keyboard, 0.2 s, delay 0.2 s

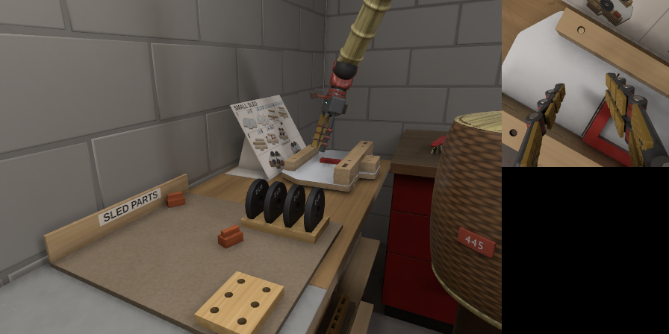R 248 280 1166, -28 96 -3, -6 1 100, 60. Base. Camera 390, -1 29 96, 100 3 0

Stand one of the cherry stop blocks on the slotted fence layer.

> a19 f1 s15 q12 j1 z9
